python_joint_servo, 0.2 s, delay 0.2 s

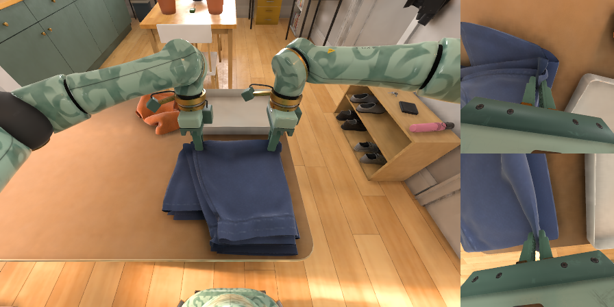R joints 109 28 -105 91 -103 94 -57, 511 -114 75, -16 7 -98, 99 -2 -16, 9. L joints 93 23 -82 88 129 -118 13, 514 86 75, -15 -2 -99, 99 -3 -15, 9. Torso joints 237. Base. Head 0 53. Camera 185 0 462, 61 0 -80, 0 -100 0
right.servo_j([1.901, 0.486, -1.838, 1.587, -1.789, 1.646, -0.996])
right.gripper.move(0.009)
left.servo_j([1.617, 0.402, -1.433, 1.536, 2.251, -2.067, 0.233])
left.gripper.move(0.009)
torso.move(0.237)
base.move(0.000, 0.000, 0.000)
head.move(0.001, 0.919)

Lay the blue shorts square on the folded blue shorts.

right.servo_j([1.854, 0.372, -1.883, 1.296, -1.667, 1.803, -1.262])
right.gripper.move(0.004)
left.servo_j([1.617, 0.298, -1.477, 1.246, 2.457, -2.175, 0.143])
left.gripper.move(0.005)
head.move(0.001, 0.918)
